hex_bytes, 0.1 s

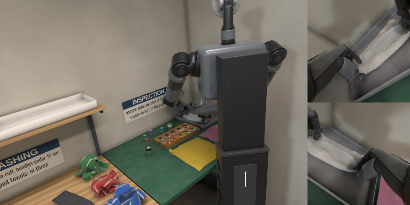R 289 749 1524, -14 98 15, 71 -1 70, 0, tips 16 38 124, 24 53 125, 6 45 63, -14 43 56. L 157 742 1672, -1 99 17, -78 9 -62, 19, tips 17 -21 124, 26 -71 125, 6 -43 75, -13 -40 67. Base. Camera 770, -4 34 94, 99 13 0

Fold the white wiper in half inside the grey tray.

800800800800800800FFF8008008008008008008008008008008008008007FE815800800800CC4800800800800800800800800800800800800800800800
